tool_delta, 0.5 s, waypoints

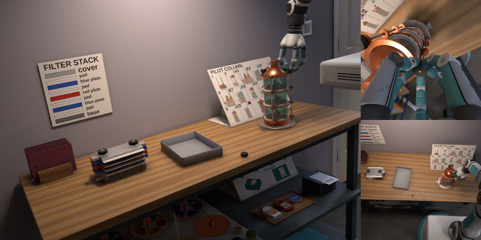R 454 262 1499, -14 99 0, 51 7 -86, 20, tips 0 -18 146, 16 -5 144, 11 13 145, -11 15 145, -18 -6 146. Base. Camera 515, -3 28 96, 99 12 0

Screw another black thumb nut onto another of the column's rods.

R498501499500499512485t500511494i487504494m489489493r509487491l517507490 B500501500
